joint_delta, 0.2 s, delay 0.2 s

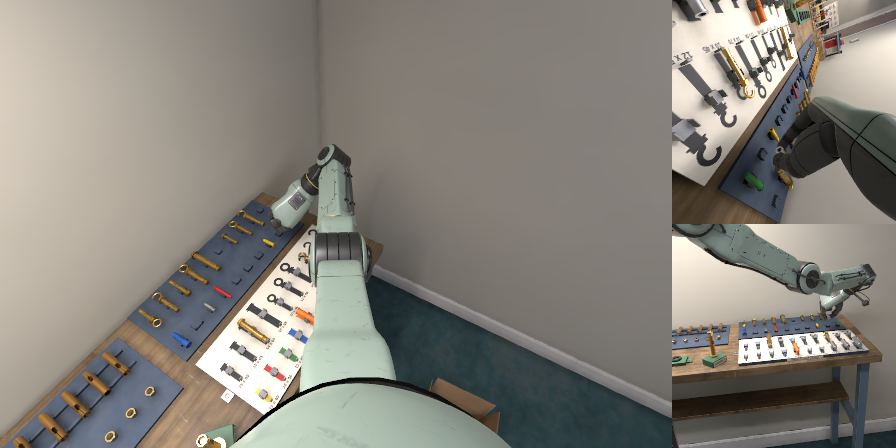R joints -17 54 35 46 -102 -154, 661 347 68, 19 53 -82, -96 29 -3, 0, tips 19 43 148, 22 69 150, 8 53 77, -14 51 69. Torso joints 664. Base. Camera 105 21 791, 63 18 -76, 27 -96 0

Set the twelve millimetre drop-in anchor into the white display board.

R503476557508490536500t501506498i501493498m500500501r500500501 T499
